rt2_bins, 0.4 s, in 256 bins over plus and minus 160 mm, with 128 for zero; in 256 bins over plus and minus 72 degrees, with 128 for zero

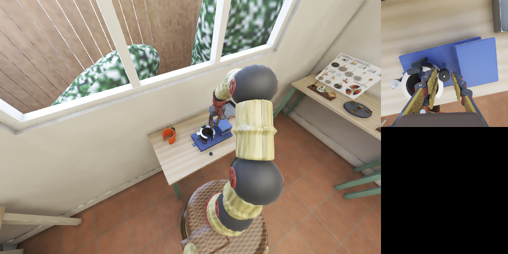R 537 -223 150, 1 -1 -100, -8 -100 1, 33. Camera 46 161 923, 55 -23 -80, -38 -93 0

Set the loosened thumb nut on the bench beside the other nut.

0 128 128 128 128 128 110 228
